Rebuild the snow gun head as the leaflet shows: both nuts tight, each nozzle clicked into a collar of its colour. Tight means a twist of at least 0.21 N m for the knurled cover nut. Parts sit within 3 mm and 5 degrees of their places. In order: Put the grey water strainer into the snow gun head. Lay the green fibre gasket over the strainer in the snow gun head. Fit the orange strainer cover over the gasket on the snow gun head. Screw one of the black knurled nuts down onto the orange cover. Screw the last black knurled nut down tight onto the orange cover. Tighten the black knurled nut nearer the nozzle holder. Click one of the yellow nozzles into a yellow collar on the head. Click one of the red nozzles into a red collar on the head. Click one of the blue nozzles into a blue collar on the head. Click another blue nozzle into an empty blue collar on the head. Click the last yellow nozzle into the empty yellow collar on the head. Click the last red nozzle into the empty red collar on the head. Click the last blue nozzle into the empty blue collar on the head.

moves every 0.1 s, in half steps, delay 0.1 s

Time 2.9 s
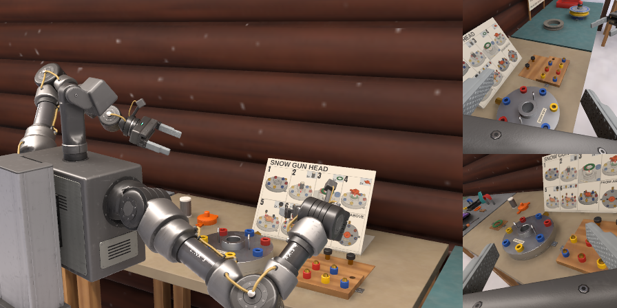C513 R547624606485523596598514512110e510638508 L455593682593535487477525406110e348549734

hold
R500496500 L500496500
R500490500e500490500 L500490500e500490500
R500480500e500480500 L500480500e500480500
R498470499e498470499 L498470499e502470501
R498462499e500462500 L498462499e500462500
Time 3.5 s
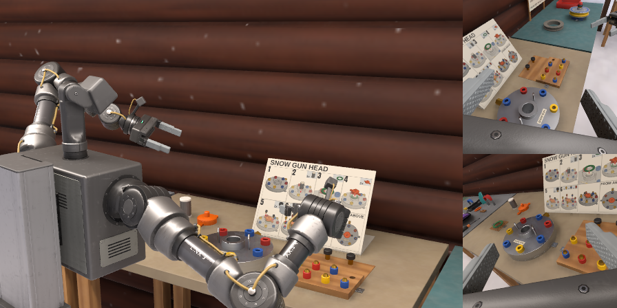C513 R547622606485523596598514512110e510636508 L456591682593535487477525406110e348547734

R499454502e502456501 L500454500e498456499
R499446502e504450501 L499446502e495452497
R500446500e502450501 L499446502e495452497
R500452500e500454500 L500454500e500456500
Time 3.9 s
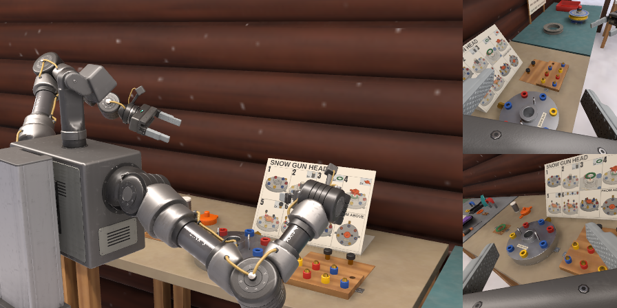C513 R547613606485523596598514512110e511628508 L456581682593535487477525406110e348538733

R500456500e500458500 L500456500e502456501
R500458500e500458500 L500458500e502456501
R500456500e500456500 L500456500e500456500
R500458500e498458499 L500458500e502458501
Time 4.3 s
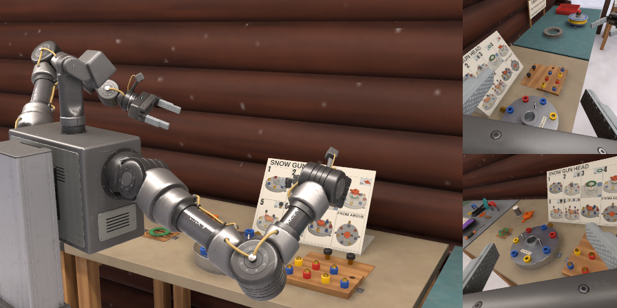C513 R547603606485523596598514512110e511618508 L456572682593535487477525406110e347529733

R498456499e500456500 L500456500e500456500
R500454500e500456500 L500454500e498454499
R500456500e500456500 L500456500e500456500
R500460500e500458500 L498460499e502458501
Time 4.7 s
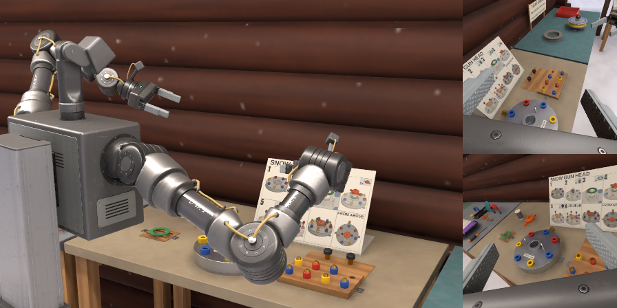C513 R547594606485523596598514512110e511609508 L456562682593535487477525406110e347520733

R499458502e500458500 L498458499e500458500
R499458502e500458500 L500458500e500458500
R498456499e500458500 L499458502e500458500
R500456500e500456500 L499456502e500456500
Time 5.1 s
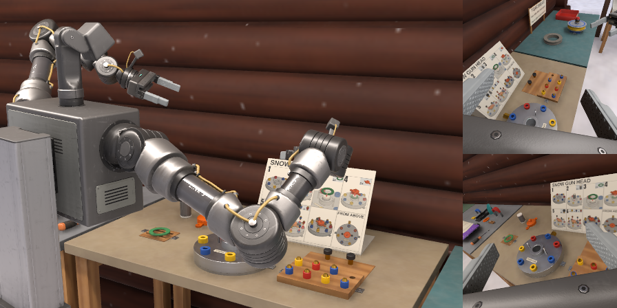C513 R547585606485523596598514512110e511600508 L456554682593535487477525406110e347511733

R500458500e500456500 L500458500e500456500
R500458500e500458500 L500458500e502458501
R500456500e500458500 L500458500e502458501
R500458500e500458500 L500458500e500458500
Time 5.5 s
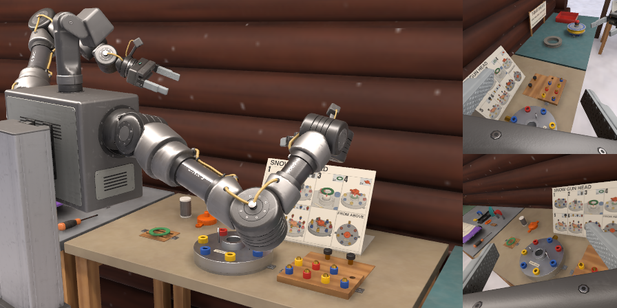C513 R547576606485523596598514512110e511591508 L456545682593535487477525406110e347502733

R500458500e500458500 L500458500e500458500
R498458499e500458500 L500456500e500456500
R498460499e498458499 L498460499e502458501
R499466502e498462499 L498466499e503460502
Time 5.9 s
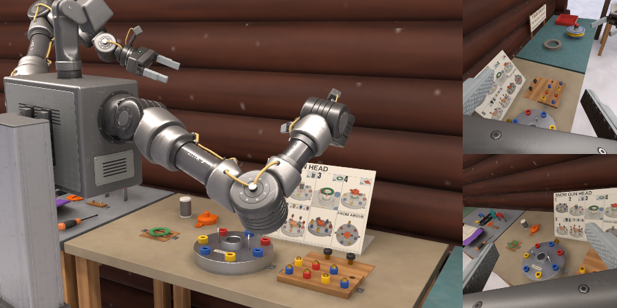C513 R547568606485523596598514512110e511583508 L456536682593535487477525406110e348493733

R499474502e497468500 L500474500e505468503
R500486500e497482500 L500486503e503480502
Le502494501
L500498500
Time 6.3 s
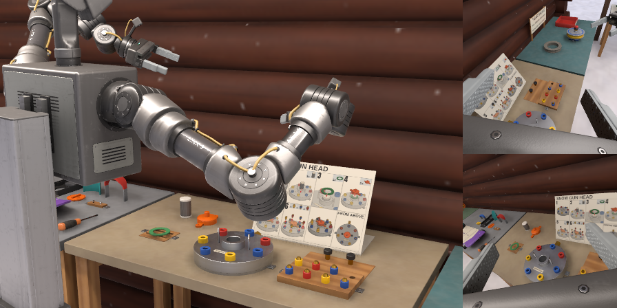C513 R546562606485523596598514512110e510577508 L455531682593535487477525406110e348487734

hold
hold
hold
B500500498
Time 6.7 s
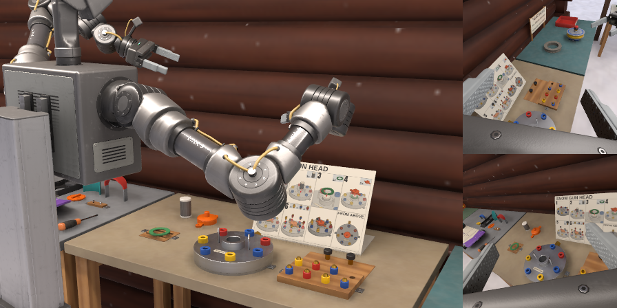C513 R547562606485523596598514512110e510577508 L456531682593535487477525406110e348487734

B500500488
B500500473
B500500457
R502500494 B500500445
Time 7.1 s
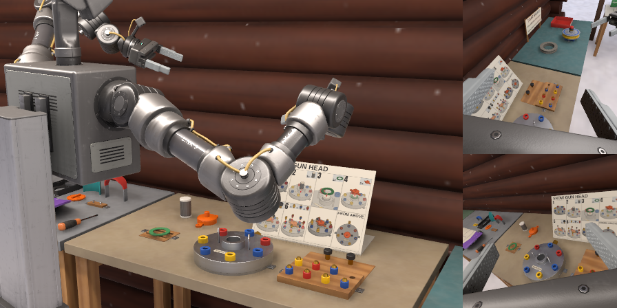C513 R546562598490524597599514507110e507576504 L459531679592535482472525407110e353487735

R500500493 L502498494 B500500434
L502498494 B500500429
B500500427
R498498499 B500500430
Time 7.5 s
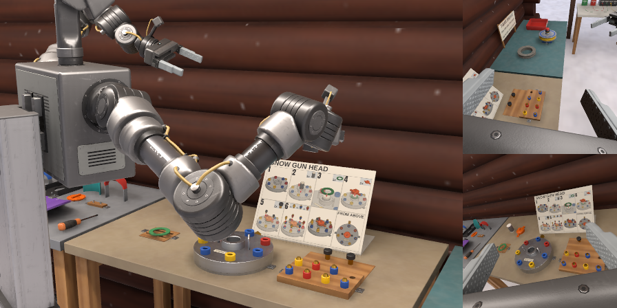C513 R542562567508523597598514488110e487577484 L473531663587535465455525414110e378487739

B500500435
R499498502 B500500444
B500500457
R500500503 B500500473
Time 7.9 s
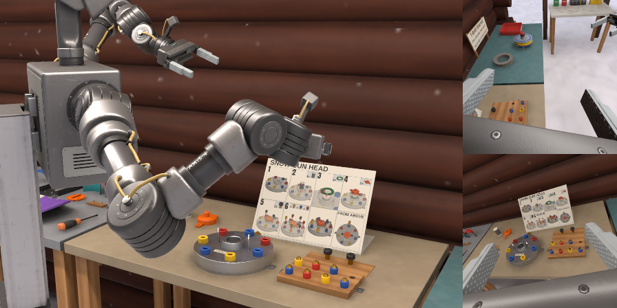C513 R533562539526523594595514471110e462577467 L482531646579535450440525424110e404486738

R501500506 L499500504 B501500488
R501498508 L497500508 B508500498
B522500501
L505502506 B537500501
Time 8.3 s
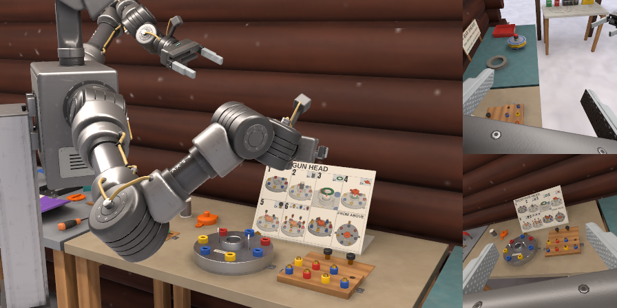C513 R532562535529523593594514467110e456577464 L484530644577535447438525426110e411487738

B550500501
B557500501
B559500500
B556500500
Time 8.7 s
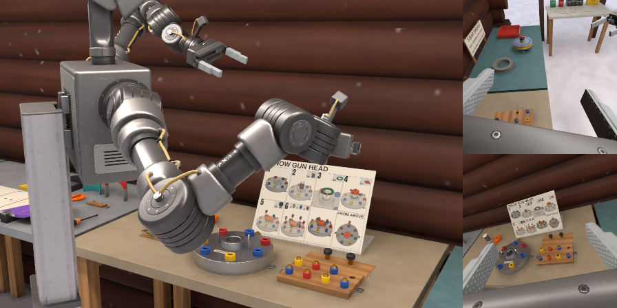C513 R553562543529524593593514468110e474576471 L505531652577535447438525426110e428487744

B546500500
B534500500
B517500500
B505500504
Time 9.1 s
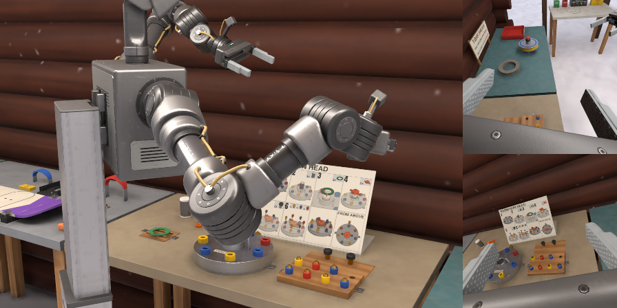C513 R571562550528524593594514468110e493576478 L523531659577536447438525426110e447487752

B499500515
B499500530
R499498504 Le487484491 B500500545
L505502511e482478487 B500500557
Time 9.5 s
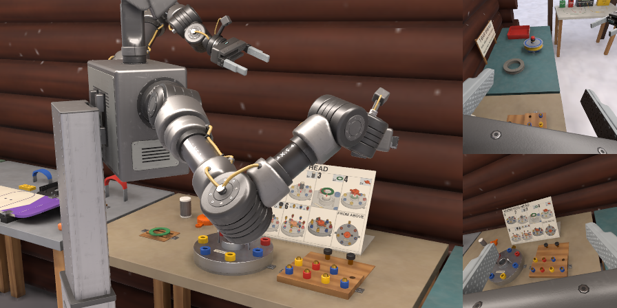C513 R572562557523523594595514473110e500576481 L518530663580535452442525422110e443487753

R507502510 Le484480488 B500500568
R501500506 B500500572
Le491490491 B500500574
L494498498 B500500574
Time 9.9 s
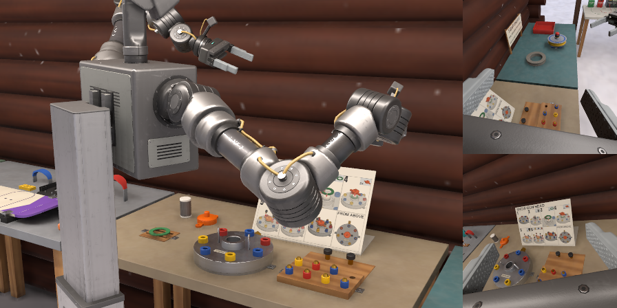C513 R583562590504524597599514492110e524576498 L509531682588535469459525412110e415483751

B500500570
B500500564
B500500552
R501500498 Le505508506 B500500541
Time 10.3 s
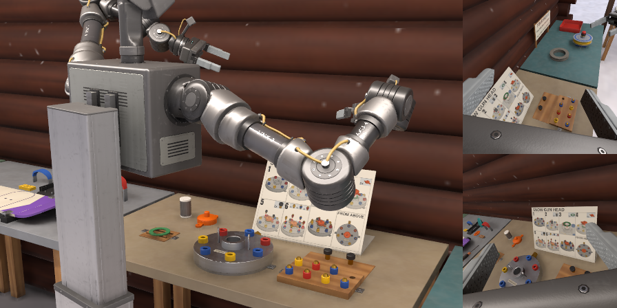C513 R585562621485524596598514512110e547576521 L494531697593535487477525406110e387482746

Le508514513 B500500526
R499500494 L501498496e510516514 B500500512
R500500493 Le512524521
hold
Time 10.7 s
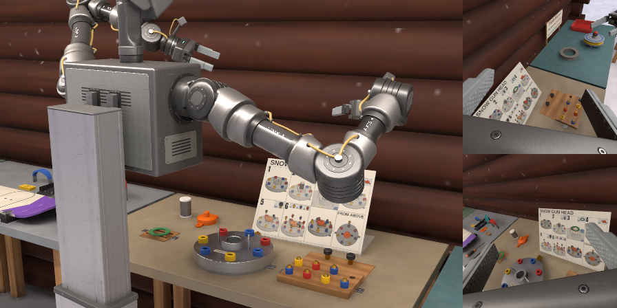C513 R584562631479524595597514519110e555576531 L488531702593535493483525405110e377485744

L503502500
hold
L498500499
hold
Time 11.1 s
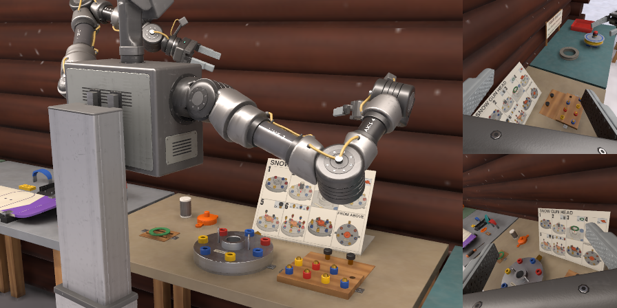C513 R585562631479523595597514518110e554576531 L489531701593535493483525405110e379487746

hold
hold
hold
L500520517498496503500e490472476
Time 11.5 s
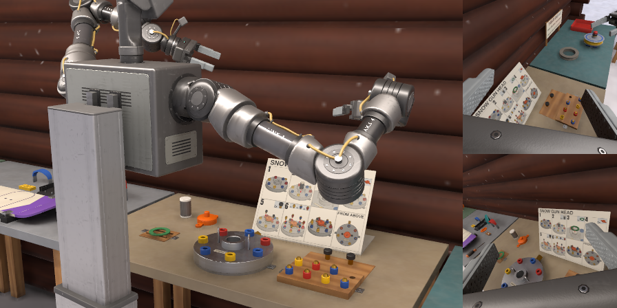C513 R585562630479523595597514518110e554576531 L489531701593535493483525405110e379487746

L499540539495490504496e488452455
L497558559493482507500e499468470
L496570571491478509494e513506506
L498580579490476510500e520532531
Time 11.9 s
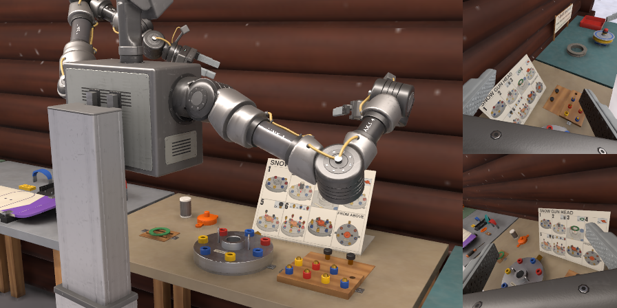C513 R584562630479523595597514518110e554576531 L489540709592539499490521403104e378481740

L499586585490476510497e520550544
L498588586490476510500e516566553
L497586584489476509500e513574554
L497584581490474510500e514570546
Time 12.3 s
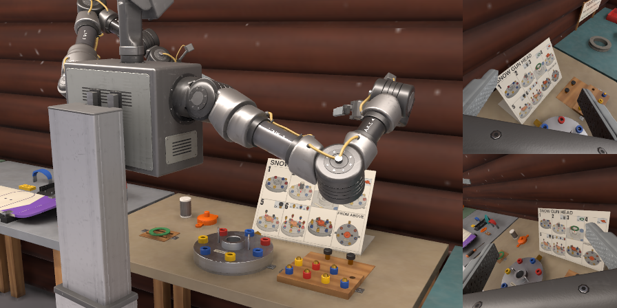C513 R585562631479524595597514518110e554576531 L489557727588545511506514401101e381490749

L496582578490474510495e512572542
L496584578490476510500
L493586579489476512500
L489588578490476510500e505568528
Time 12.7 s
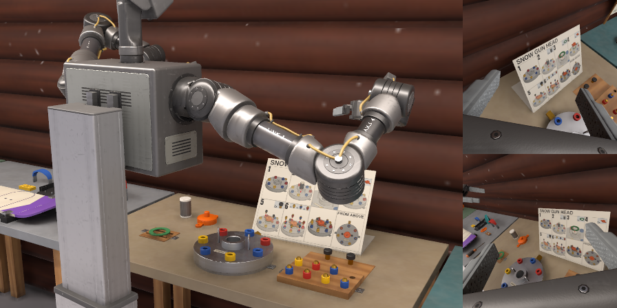C513 R585562630479523595597514518110e554576531 L488574743582553522522507403096e383506758

L486588576490474510495e502574528
L481590572490474510500e502560521
L479588571490476510500e504550515
L475590566490476510500e496564517
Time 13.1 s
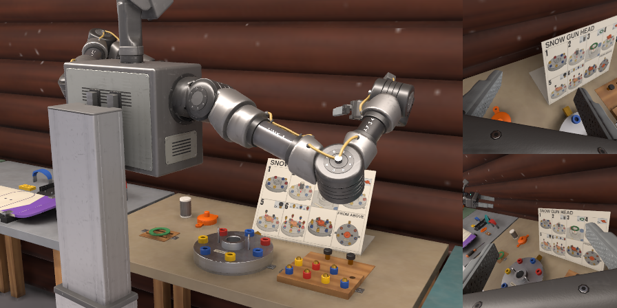C513 R584562631479524595597514518110e554576531 L485593758573561532539503408091e384519763

L472594564490476510495
L468594563489474509500
L464594561489476509500
L460594557490476510500
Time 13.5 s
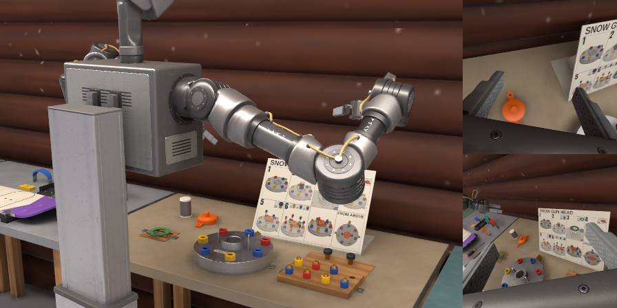C513 R585562631479523595597514518110e554576531 L479612772562568539554499416086e384532766

L459594554490476510495e498560506
L457592550490476510500e497560505
L453596550490474510500
L451594549490476510500
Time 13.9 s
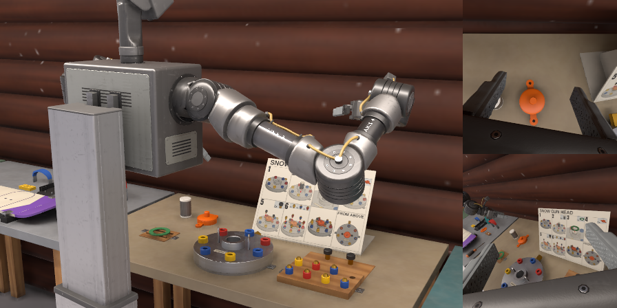C513 R585562630479523595597514518110e554576531 L471631783550575543567498426081e383544767

L453594545490476510495
L452594547490476510500
L455592546490476510500
L458592542490476510500e525544496
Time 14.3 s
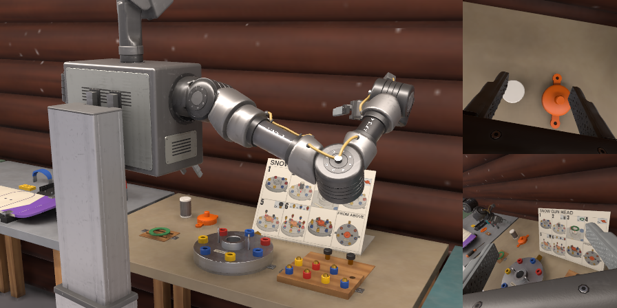C513 R585562631479523595597514518110e554576531 L461651792536582545579498439076e385554767

L464586533491478509500e533542494
L478570521493484507500
L487554511494488505497
L496528502498494503497
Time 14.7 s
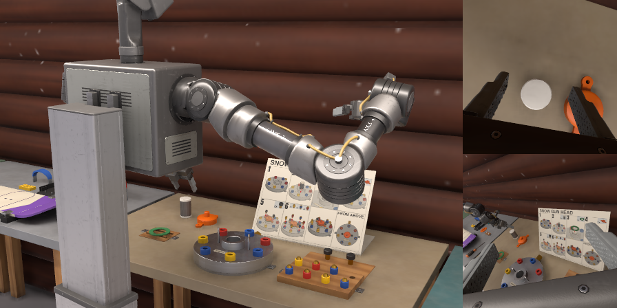C513 R585562631479524595597514518110e554576531 L455667799525586544587499451076e390563766

hold
hold
hold
hold
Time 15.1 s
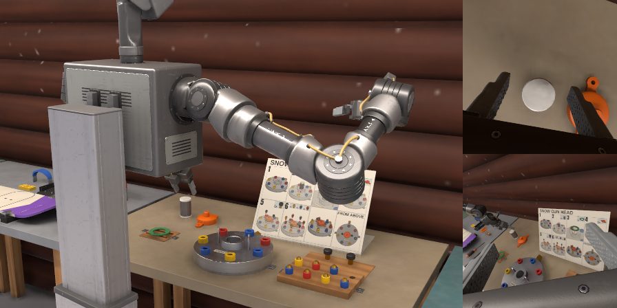C513 R584562630479523595597514518110e554576531 L454670799524587544588500452073e392565765

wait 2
L500514493
L499528487
L498536489
L500532497
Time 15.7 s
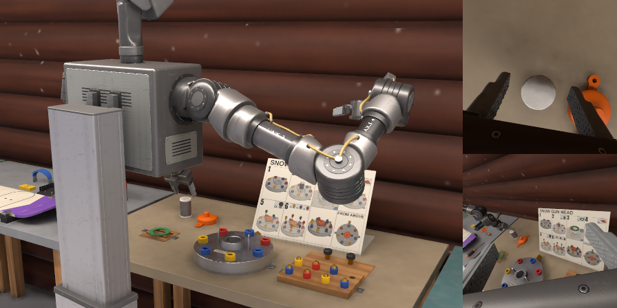C513 R585562630479523595597514518110e554576531 L454673797524587544588500452073e393567765

L500522500
hold
L498500499
L498498499500498500465
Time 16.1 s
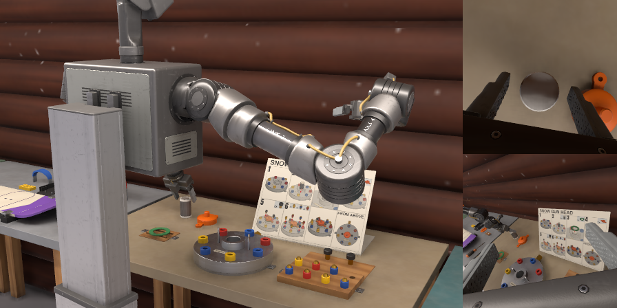C513 R585562631479523595597514518110e554576531 L454677797524587544588500452073e394570764

hold
L500502500
L500502500
hold
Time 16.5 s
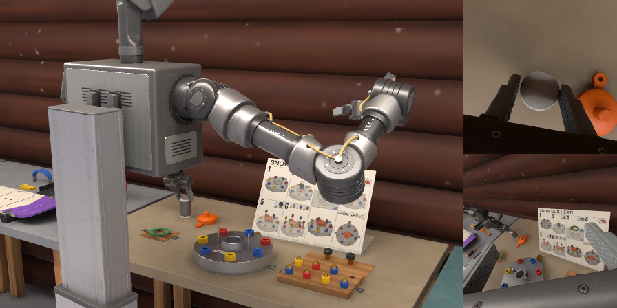C513 R585562630479523595597514518110e554576531 L454677797523587544588500453046e394570764

hold
hold
L500502500498500499490
hold
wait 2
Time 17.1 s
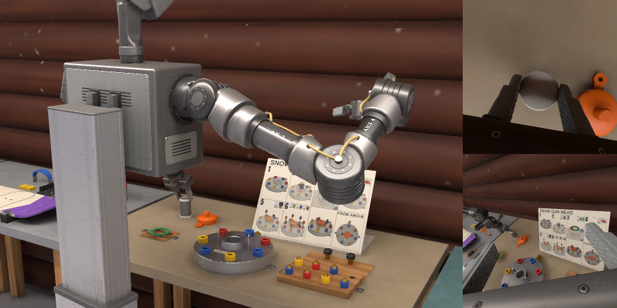C513 R584562630479523595597514518110e554576531 L454677797524587544588500453045e394570764

hold
L501478498500504500500
L502452497500508500500
L505422493500510500500
L509408484498514499500e474432513
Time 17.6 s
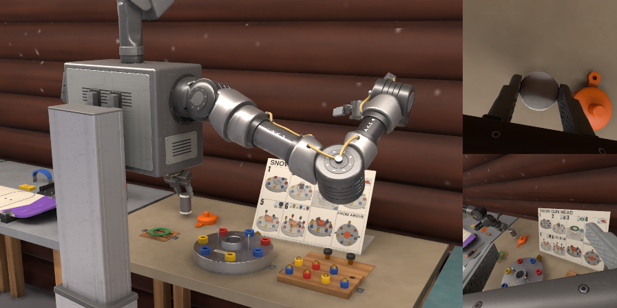C513 R585562631479523595597514518110e554576531 L455671797525587543587500450045e392567765

L514396473500518500500
L521400461500520500500
L526408445500518500500
L532420434500518500500
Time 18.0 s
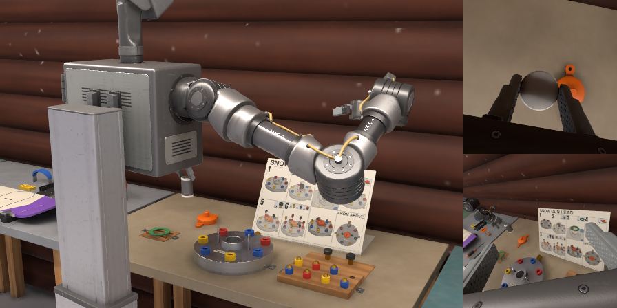C513 R584562631479523595597514518110e554576531 L458651790530587540580500440045e387554767

L538430422500518500500
L541444414500520500500e536458501
L546456407499520502500
L545466405499518502500
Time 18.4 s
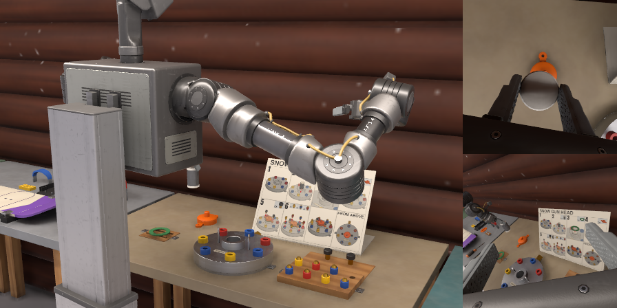C513 R584562631479523595597514518110e554576531 L465637774536586536571500429045e389544767

L547476403500518500500
L548484401500518500500
L547490399498520499500e584492486
L547494399498520499500e585492480
